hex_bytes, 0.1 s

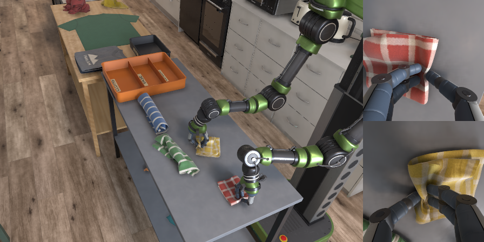R 147 1064 1056, 17 99 0, 99 -17 0, 9, tips 0 -13 145, 12 13 147, -12 14 147. L 318 1065 742, -7 99 15, 40 17 -90, 7, tips 0 12 145, 12 -12 146, -12 -12 147. Base. Camera 1083, 4 65 76, 100 -5 0

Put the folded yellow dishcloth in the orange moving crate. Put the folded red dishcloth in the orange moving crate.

7FF8088017DE7FD7FFFDA8008118028007F18048007EF8038007F7801821802800FFF8007EE7FD8008147FF800811804800800800
